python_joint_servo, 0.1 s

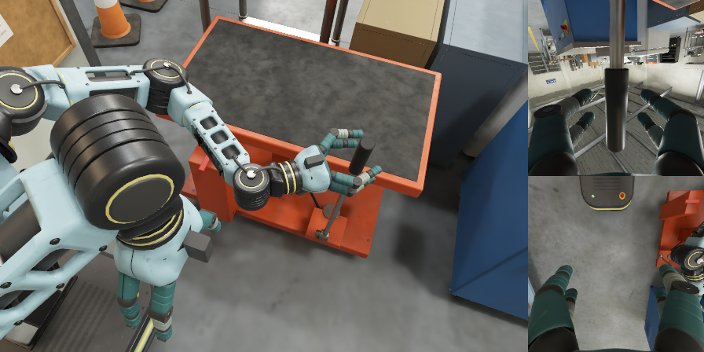R joints 121 -15 -80 33 -74 115 145, 470 69 1029, 0 0 -100, 0 100 0, 112, tips 19 -66 131, 19 66 131, -19 66 131, -19 -66 131. L joints 50 54 -57 98 -22 -75 -8, 652 423 868, 78 62 0, -62 78 11, 63, tips 19 40 131, 19 -39 131, -19 -39 131, -19 39 131. Torso joints 490. Camera 602 -30 1460, -16 50 -85, 94 34 3
right.servo_j([2.112, -0.261, -1.394, 0.582, -1.284, 2.010, 2.526])
right.gripper.move(0.112)
right.move_thumb(0.019, -0.066, 0.131)
right.move_index(0.019, 0.066, 0.131)
right.move_middle(-0.019, 0.066, 0.131)
right.move_ring(-0.019, -0.066, 0.131)
left.servo_j([0.867, 0.947, -0.997, 1.704, -0.385, -1.306, -0.133])
left.gripper.move(0.063)
left.move_thumb(0.019, 0.040, 0.131)
left.move_index(0.019, -0.039, 0.131)
left.move_middle(-0.019, -0.039, 0.131)
left.move_ring(-0.019, 0.039, 0.131)
torso.move(0.490)

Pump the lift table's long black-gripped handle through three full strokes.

left.servo_j([0.884, 0.931, -0.993, 1.637, -0.383, -1.250, -0.130])
left.gripper.move(0.055)
left.move_thumb(0.019, 0.035, 0.131)
left.move_index(0.019, -0.034, 0.131)
left.move_middle(-0.019, -0.034, 0.131)
left.move_ring(-0.019, 0.034, 0.131)
